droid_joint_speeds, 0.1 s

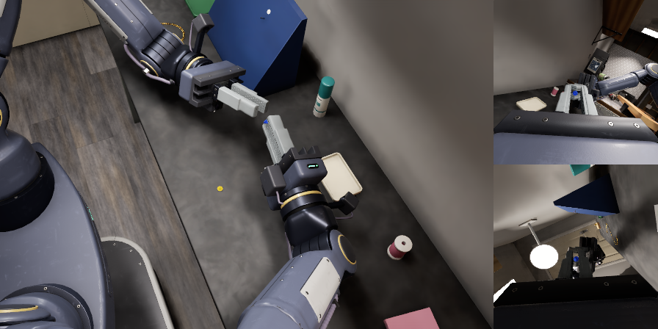R joints 22 43 21 101 71 65 148, 504 -26 143, 13 99 6, -30 10 -95, 9. L joints 32 44 36 117 97 53 36, 492 13 154, 41 -90 18, -86 -31 42, 17. Torso joints 385. Camera 276 -380 721, 24 45 -86, 91 -41 4

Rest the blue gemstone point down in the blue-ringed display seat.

[0.00, 0.00, 0.00, 0.00, 0.00, 0.00, 0.00, 0.92, -0.05, 0.04, 0.01, -0.02, 0.05, -0.03, -0.05, 0.84, 0.000]
